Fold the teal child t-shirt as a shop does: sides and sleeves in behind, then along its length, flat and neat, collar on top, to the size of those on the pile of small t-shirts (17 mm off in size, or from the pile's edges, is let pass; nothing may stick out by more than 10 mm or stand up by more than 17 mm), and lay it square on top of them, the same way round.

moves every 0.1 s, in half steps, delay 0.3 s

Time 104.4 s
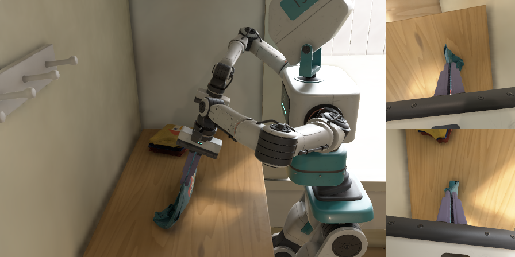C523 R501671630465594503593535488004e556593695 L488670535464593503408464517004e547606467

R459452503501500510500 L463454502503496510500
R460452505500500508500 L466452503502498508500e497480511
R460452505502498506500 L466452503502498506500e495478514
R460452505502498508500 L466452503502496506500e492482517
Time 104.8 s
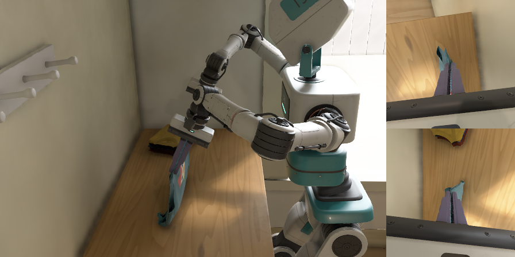C523 R492660631459591504591541489004e557589693 L480659536458591503410458514004e545603469

R459452503502498508500 L466452503502498508500e494482516
R459452503502498506500 L466452503502498508500e494484516
R460452505502500506500 L467454501502498506500
R460452505502500508500 L465452501502498506500
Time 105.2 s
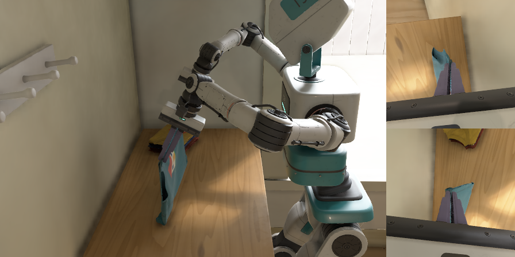C523 R483649632454589504588546490004e557587691 L472649537454589503412454512004e544599472

R460450505502498508500 L466452503502496506500
R462450504502498506500 L466452503502496506500
R462454504500500506500 L468454503502498506500
R463456502500500506500 L469458502502498506500
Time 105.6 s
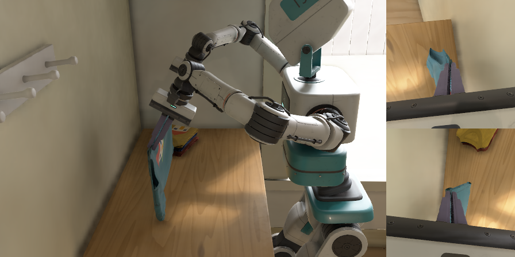C523 R474639633451587505586550491004e555585687 L465638537450587504414450510004e542595476

R469462502502498506500 L475464500502498506500
R478470502 L480470501502498506500
R484480500501500504500 L486478502
R490486501 L490486501
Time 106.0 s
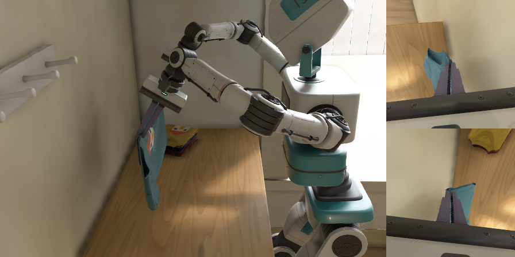C523 R466628634447585504585553492004e553583683 L457628538447585504415447508004e540592481

R494494502
R498498501
hold
hold
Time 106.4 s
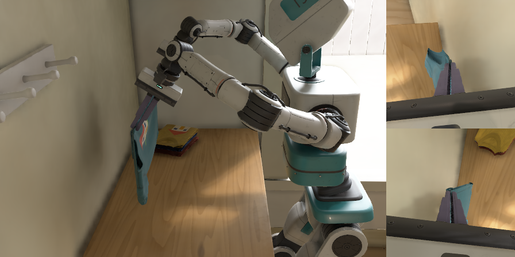C523 R462623634445584505583555493004e552582681 L454623538445584504417445507004e539591483

hold
hold
hold
hold
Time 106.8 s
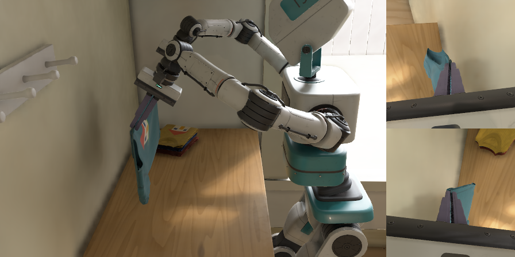C523 R461623634445584505583555493004e552582681 L454623538445584504417445507004e539591483

hold
hold
hold
hold
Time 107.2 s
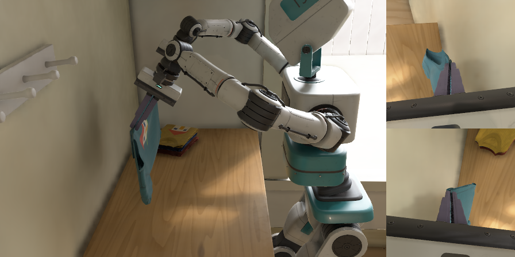C523 R461623634445584505583555493004e552582681 L454623538445584504417445507004e539591483

hold
hold
hold
hold
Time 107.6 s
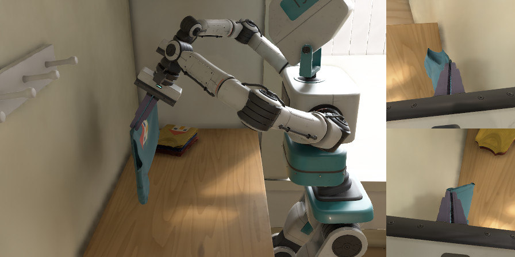C523 R461623634445584505583555493004e552582681 L454623538445584504417445507004e539591483

hold
hold
hold
hold
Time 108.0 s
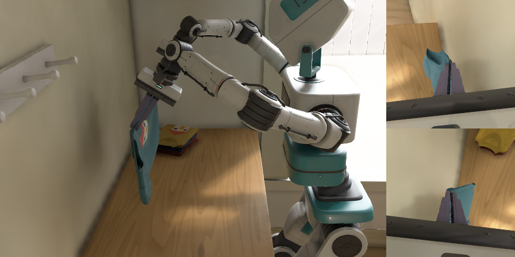C523 R461623634445584505583555493004e552582681 L454623538445584504417445507004e539591483

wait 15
R490502501 L490502501
R480504501501500502500 L478504502499500502500
R468508503501500504500e491502488 L466508503499500504500
R460512505502500506500e486504487 L459512503502500506500
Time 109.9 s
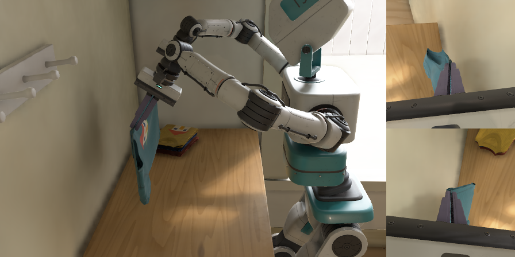C523 R461623634445584505583555493004e552582681 L454623538445584504417445507004e539591483

R457516503500500506500e482510488 L457516503502500506500
R459522503500500506500 L461520502500500506500
R470524504500500506500 L471524502500498506500
R482526501502500506500 L482524501502498506500
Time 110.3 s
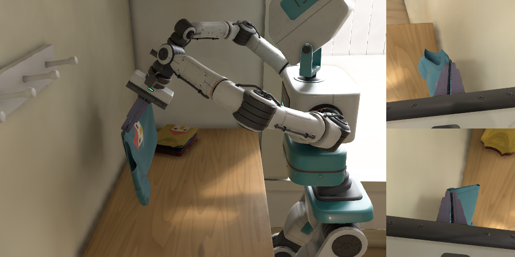C523 R454625635443582505582557493004e550583678 L446625539443582504418443506004e537592486

R498528501501500504500 L498530501501500504500
R510534499 L510534499
R520536499 L520536499499500498500
R527538499499500498500 L526538497499500496500
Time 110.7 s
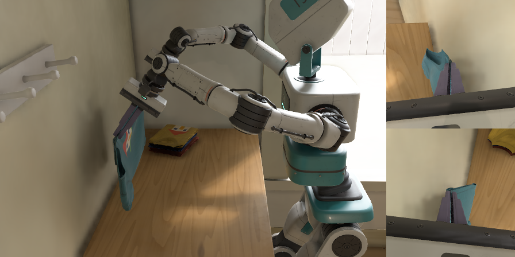C523 R448631635440580505580560494004e547586677 L440631539440580504420440506004e534595487

R532536497498500494500 L532538495499500496500e511504480
R537534498500500492500 L536534496500500494500
R543530497500500492500 L543530497500500492500
R547530498500500492500 L546530496500500492500
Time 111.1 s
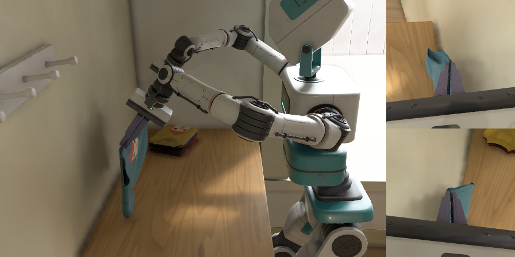C523 R453639635441580505580560493004e548588681 L445639539441580504420441506004e536598483

R551530497500500492500 L551530497500500492500
R551532497500500492500 L553532496500500492500
R551534497500500492500e512500515 L550534495498500492500
R549536497500500492500e512498513 L548536495498500492500
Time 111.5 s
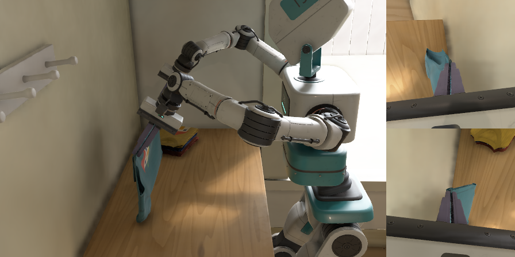C523 R462646634445584505583555493004e550589685 L455646538445583504417445506004e539599478

R548536495500500492500 L549538497499500490500
R548538495500500492500 L549540497499500490500
R549540497499500490500 L548540495500500492500
R549542497497500490500 L548540495500500492500
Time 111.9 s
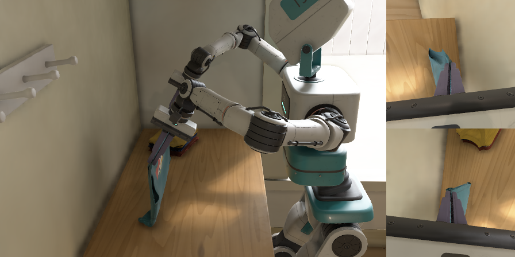C523 R474654633450587504586550493004e553589689 L466654537450586503414450507004e542601473

R548540495498500492500 L548540495500500492500
R545538496500500494500 L546538496500500492500
R539534498500500494500 L539534498500500492500e508504492
R531528498500500494500 L531528498498500494500
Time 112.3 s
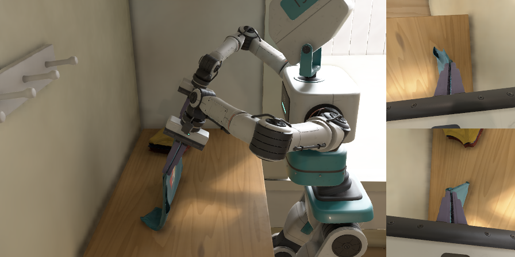C523 R485663632456590503589544493004e554591692 L477663536455589503411455507004e544604469

R522520498 L522518498499500496500
R514512498499500496500 L514512498
R506506500
L502502499499500498500
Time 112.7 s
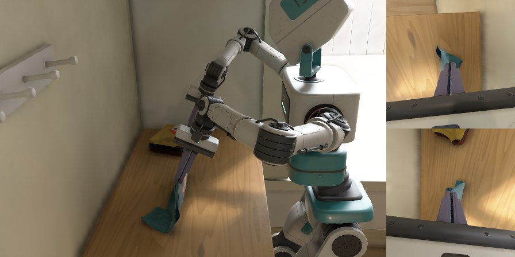C523 R492670631459591504591541493004e555593694 L485670536459591503409459507004e546606467

R500500500
hold
hold
hold
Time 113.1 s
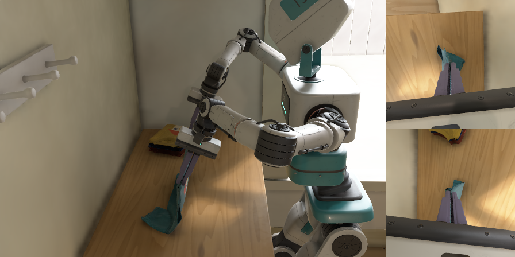C523 R494671631461592503592539492004e555594694 L486671536461592503408460508004e547606466

hold
hold
hold
hold
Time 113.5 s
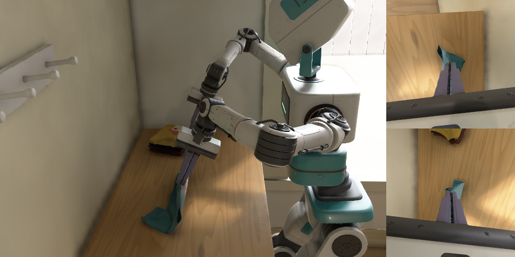C523 R494671631461592503592540492004e555594694 L486671536461592503408460508004e547606467

R506504500 L504504499
R512510499501500498500e501494498 L510510499
R518514499 L518516499499498498500
R524518498501500496500 L524520498499498496500
R531526498498500494500 L530524496500500494500
R535530499498500494500 L534528497500500494500
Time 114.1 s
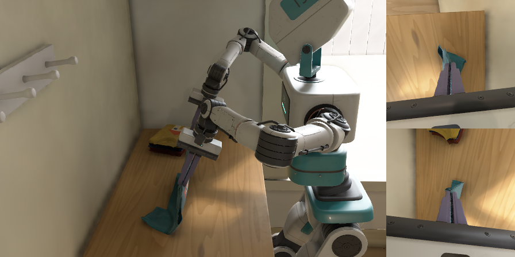C523 R495672631461592504592539492004e555593694 L488672536461592503408460507004e547607466

R535530499500500494500 L537530498498500494500
R534530497500500494500 L536532496498500494500
R534532497500500494500 L534532497500500494500
R534532497498500494500 L534530497500500494500
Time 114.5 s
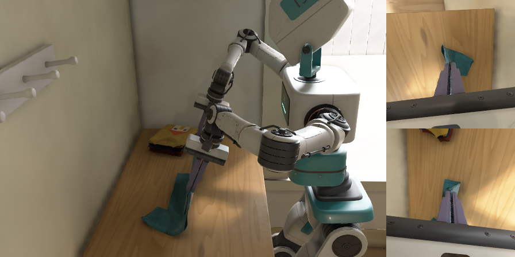C523 R502678631465593503593536492004e555595695 L495678535464593502407464507004e548609465

R537532498498500494500 L534530497500500492500e505504495
R535532499500500494500 L534532497498500492500
R532532497500500492500 L534532497498500494500
R534532497500500492500e493508498 L534534497500500494500
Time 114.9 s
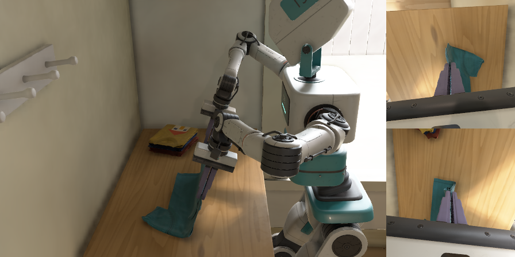C523 R510685630469595503595531492004e554597696 L503685534468595502405468507004e549612463

R534532497500500494500e493506498 L532532497500500494500
R534532497498500494500e493512498 L532532497498500494500
R532534497498500494500e494514500 L532534497498500492500
R532534497500500494500 L532532497500500492500
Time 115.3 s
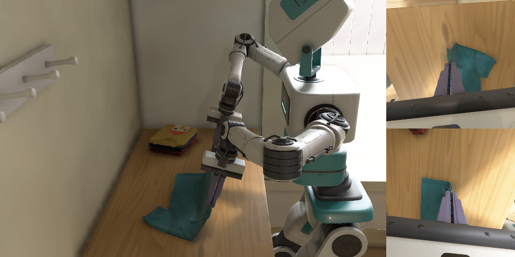C523 R518692629474596503596527492004e553600696 L510692534473596502404473507004e550613462

R532532497500500492500 L532532497500500494500
R531532498 L532534497500500494500
R533534499498500494500 L532534497
R532534497500500494500 L532534497498500494500
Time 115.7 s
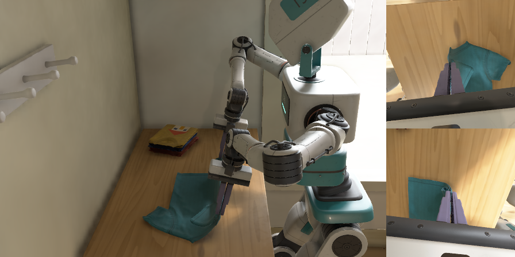C523 R525700629478598502597522492004e551602695 L517700533478598501403478508004e550616461

R532534497500500494500 L532534497498500494500
R531534498498500494500 L531534498500500494500e498510501
R529534498498500494500 L531532498500500494500e498508501
R529532498 L529530498
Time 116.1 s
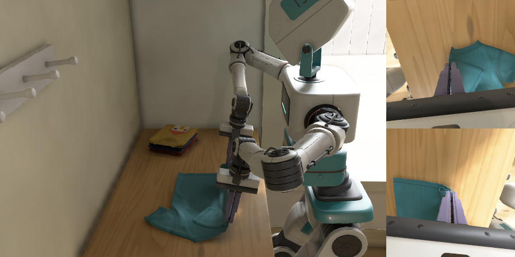C523 R532707628482598502598518492004e549607694 L525707533482598501402482508004e550620461

R524526498501500496500 L522528498499500496500
R518520499 L518522497
R512514499499500496500 L512514499499500498500
R508510500 L508510500
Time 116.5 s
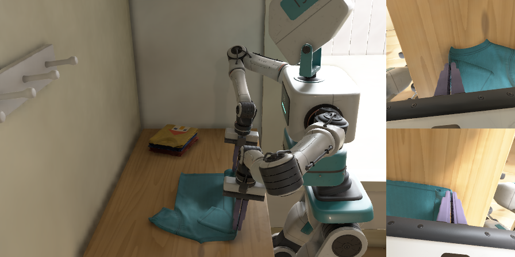C523 R539715628486599501599515492004e547612693 L531714532485599501401485508004e549623461

R504506501e501510504 L504506499499500498500
Re501508504
L500500500
hold
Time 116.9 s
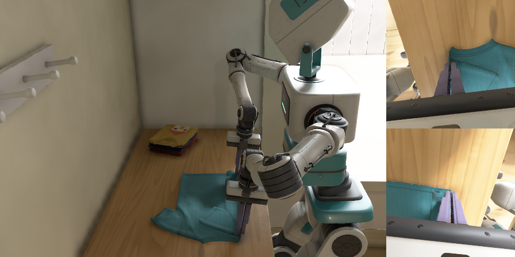C523 R541717628488599501599513492004e546615693 L534718532487599500401487508004e549625461

R500500500500500500540 L500500500500500500540
R500500500500500500540 L500500500500500500540
R500500500500500500540 L500500500500500500540
R500500500500500500540 L500500500500500500540
R500500500500500500534 L500500500500500500540
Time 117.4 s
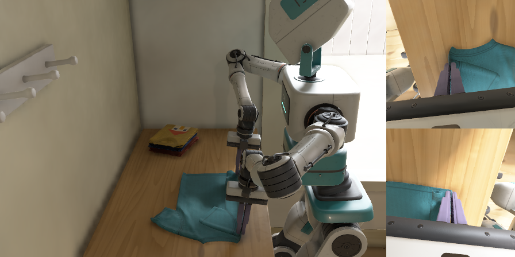C523 R541717628487599501599513492004e546616693 L534718532487599500401487508004e549624462

L500500500500500500521
hold
hold
hold
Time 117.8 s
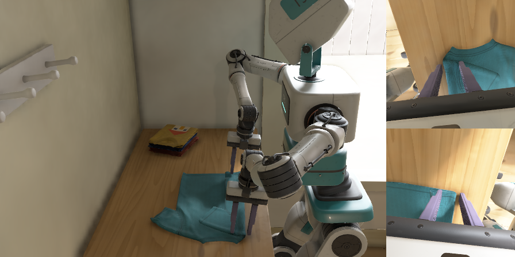C523 R541717628487599501599513492050e546616693 L534718532487599500401487508044e549624462

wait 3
R500498500 L500498500
R500492500 L500490500
R500482500 L500478500499500498500
R500472500499500498500 L500462500501500496500
R498462501501500496500 L498452501
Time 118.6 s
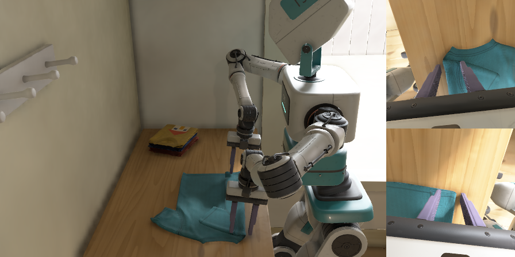C523 R541717628487599501599513492050e546616693 L534717532487599500401487508050e549624462

R498458501501500496500 L496454501499500496500
R496460499 L492460500498500494500
R492468500499500496500 L478468504
R486476502 L467478509499500498500
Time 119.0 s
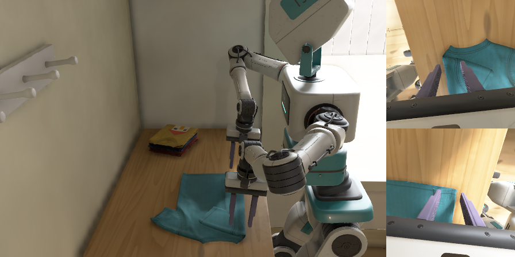C523 R541710628489599501599511492050e548612695 L533708532489599501401489508050e551621460

R475482500499500498500 L454482513499500498500e477480521
R465484501501500498500 L442484516499500496500
R455486502501500496500e498488494 L435484520
R447488502e495492491 L429486521501500498500
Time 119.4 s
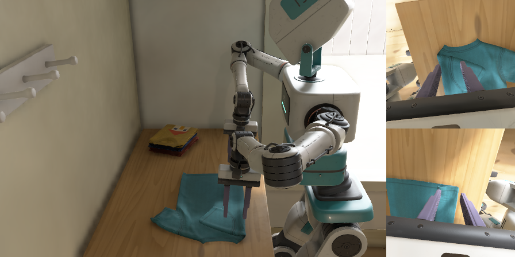C523 R538703628491600501599509492050e550608696 L528702533492600500401492508050e550618461

R443490503499500498500e494498491 L425490520
R442492501499500498500e491500490 L425494522499500498500
R442494501499500498500e488502487 L429496521
R443496503499500498500e488502487 L435498520499500498500
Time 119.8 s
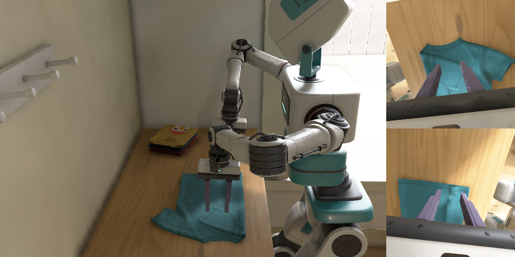C523 R528700628494600501599506492050e550606695 L513699538495600500400495508050e543614468

R447498502499500498500 L439500519
R452500500 L441504518500500500500
R454504500499500498500 L443508518500500500500
R455506502 L443510518
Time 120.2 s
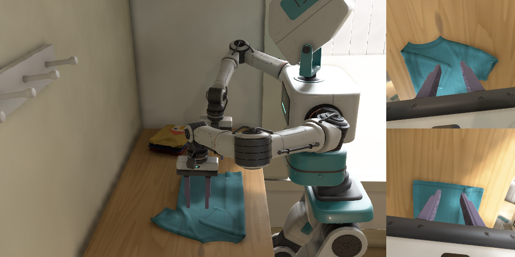C523 R515699629496600501600504492050e548606693 L497698542497600499400497508050e535613477

R455510502499500498500 L443512520500500500500
R454514500 L443514520499500498500
R454518500499500498500 L441518518
R454520500 L443522518502500499500
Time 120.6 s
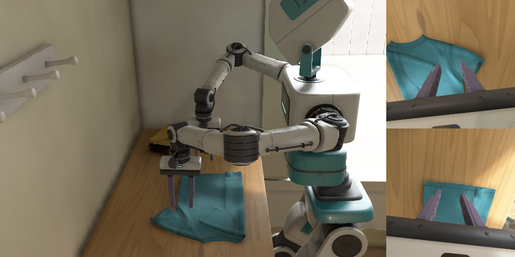C523 R505700629498600500600502492050e544608689 L484700546498600499400498508050e529615485

R456520499500500500500 L447522519502500499500
R461520500500500500500 L449522518500500500500
R467520501499500498500 L457520516
R473518501 L466518511500500500500
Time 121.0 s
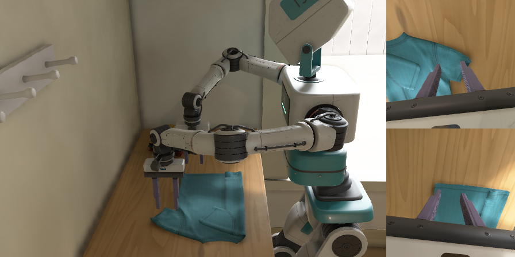C523 R495704629500600500600500492050e540612685 L472704550500600500400500508050e523620496

R482512501 L475512507
R487506499 L485510504
R494504500 L490504503
hold
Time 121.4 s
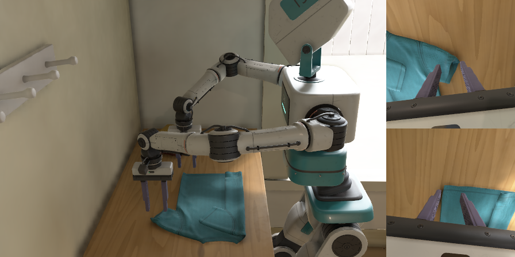C523 R488708629501600500600499492050e537616680 L463708554501600500400501508050e520625507

hold
hold
R500504500501500498493 L500504500500500500493
R498510501 L498510501
R498516501499500498500 L499518502
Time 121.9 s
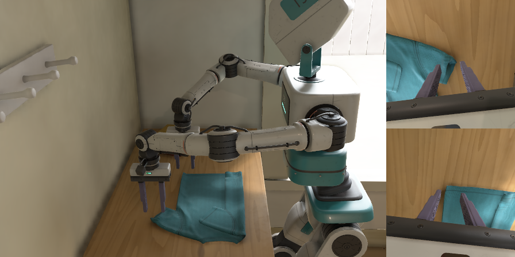C523 R487709629501600500600499492050e536617679 L461709554501600500400501508050e519626510

R498520501499500498500 L499522502
R498526501499500496493 L497524503
R496528501500500494500 L494526502501500502494
R496524501501500496495 L497524503
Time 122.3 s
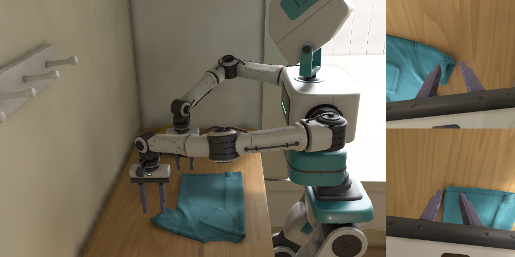C523 R487711629502600500600498492043e536618678 L461711554501600500400501508050e519627510

R498518501499500498500 L499520502
R500512500499500498500 L499514502
R500510500 L498508501
hold
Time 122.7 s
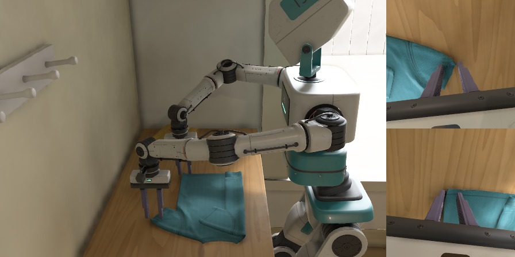C523 R486717629506600500599494492031e534622676 L460717555500600500400500508037e519630512

L500502500
hold
hold
hold
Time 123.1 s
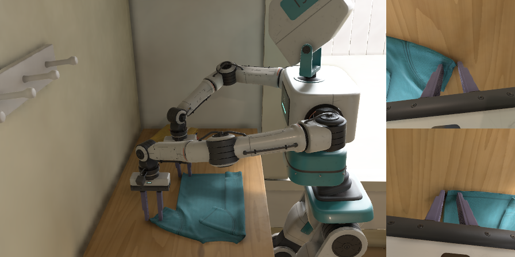C523 R486719629507600500599493492031e534624675 L460719555500600500400500508037e519631513

R500502500 L500502500
R500506500
R500508500 L500504500
R500508500
R502508499 L500504500
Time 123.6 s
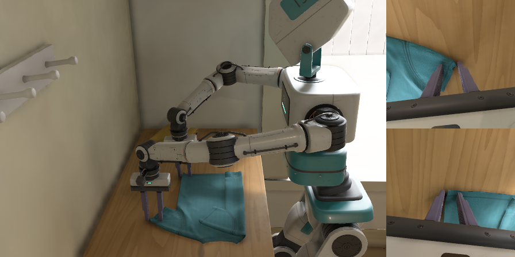C523 R486719629507600500599493492031e534624675 L460719555500600500400500508037e519632513

R502510499
hold
L500506500
hold
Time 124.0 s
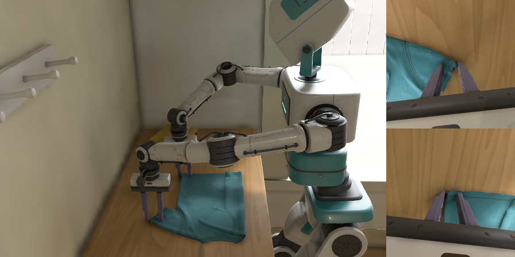C523 R486720629506600500599494492031e534624675 L460719555500600500400500508037e519632513

R502508499
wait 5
R502508499499498498493 L500506500500500500493
hold
hold
L500506500500500500504
L500506500500500500504
R502508499499500498493 L498506499500500500504
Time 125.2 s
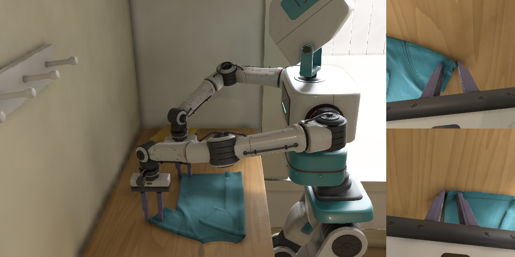C523 R486720629506600500599494492031e534624675 L460720555500600500400500508037e519632513

hold
R500510500500500500493 L498506501498500501493
hold
R500510500500500500496 L498506501501500502493
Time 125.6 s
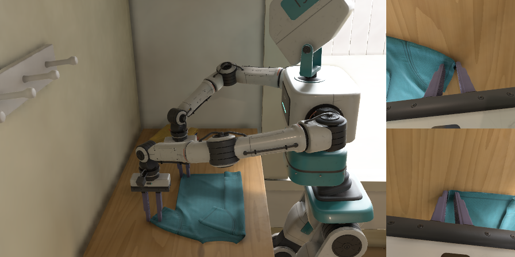C523 R486720629507600500599493492017e534625675 L460720555501600500400501508024e519632513

hold
R500510500500500500497 L498506499500500500496
hold
L498508499500500500497
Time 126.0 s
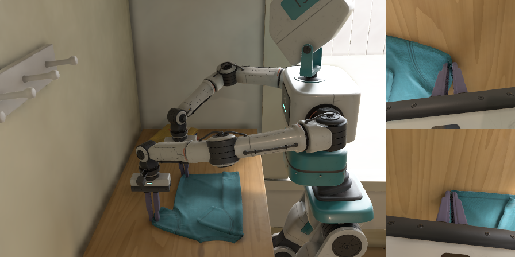C523 R486720629507600500599493492005e534625675 L460720555500600499400500508011e519632514

hold
R501510502
R501510502500500500504
hold
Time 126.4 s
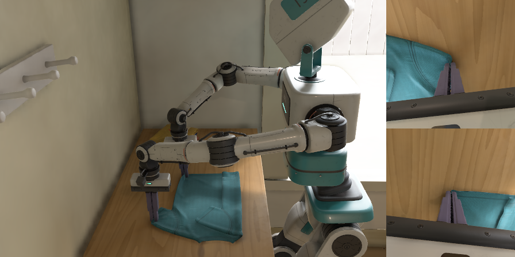C523 R486720629507600500599493492003e534625675 L460720555500600500400500508003e519632514

L498506499500500500504
hold
hold
hold
L499508498
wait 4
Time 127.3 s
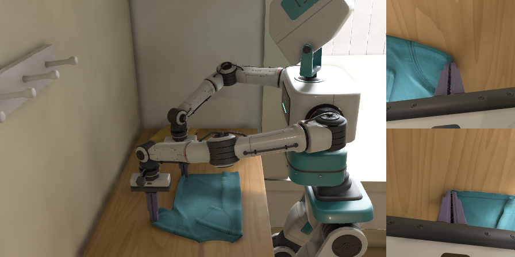C523 R486720629507600499599493492003e534625675 L460720555500600500400500508003e519632514

hold
R501502502501502502500 L499496498
R501494502501502504500 L499482498499498502500
R501488502502500506500 L502468499499498504500
R502482501502500508500 L506458500502500506500
R504480501501500512500 L510452499502500506500
R506478498500500515500 L518448499501500504500
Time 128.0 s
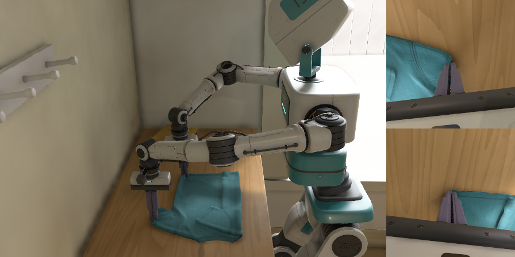C523 R486719629505600500600495492003e534624676 L460717555499600499400499507003e519631512

R508478500501500512500 L525446500501500504500
R510478499501500512500 L528450497500500506500
R512480499502500514500 L534454495500500506500
R514480498502500514500 L541458497502500506500
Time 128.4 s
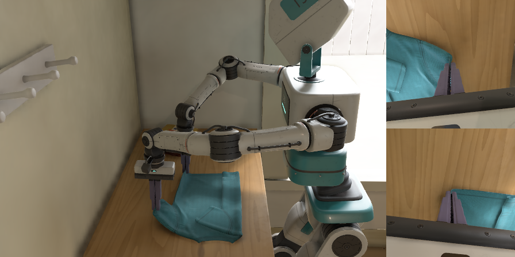C523 R487714629495600501600505492003e536619680 L463706555495600500400495508003e520624505

R516482500501500512500 L545462496502500506500
R516486500499500513500 L548466495499500504500
R518488497500500515500 L551470497499500504500
R520490499502500514500 L553476496501500504500
